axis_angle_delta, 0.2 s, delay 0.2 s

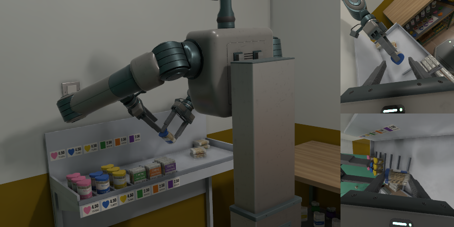R 586 -89 155, 0 71 -71, 0 -71 -71, 78. L 582 -21 224, 0 -71 -71, -87 35 -35, 81. Base. Camera -991 999 630, 80 -56 -19, -58 -81 -5

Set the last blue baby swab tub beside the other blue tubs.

right position: 0.0 -0.1 0.0; gripper: 7.5
left position: 0.0 -0.9 -1.0; rotation: -0.07 -0.68 -0.73 1.4
base: 0.0 0.0 0.0
